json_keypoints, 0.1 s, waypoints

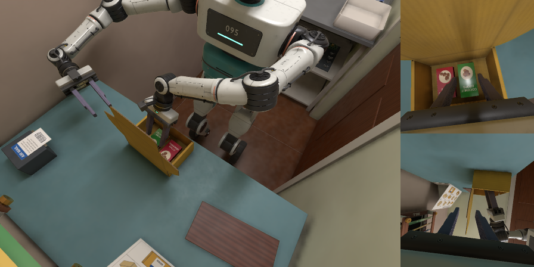R 562 -264 175, 20 96 -21, -98 20 1, 50. L 500 -86 51, 37 -3 -93, -7 -100 0, 65. Base. Camera 733 247 794, -42 -23 -88, -57 82 6
{"right": {"points": [538.7, -379.1, 200.2, 596.3, -271.2, 174.8, 528.2, -257.2, 175.2]}, "left": {"points": [455.2, -82.3, 162.1, 496.7, -127.9, 50.7, 503.0, -43.2, 50.8]}, "base": [0.0, 0.0, 0.000]}

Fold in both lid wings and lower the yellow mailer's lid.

{"right": {"points": [543.2, -360.2, 200.7, 601.6, -252.8, 175.0, 533.5, -238.4, 174.8]}, "left": {"points": [455.0, -82.5, 190.4, 496.5, -127.9, 78.9, 502.8, -43.3, 79.1]}, "base": [-0.2, 0.0, 0.000]}
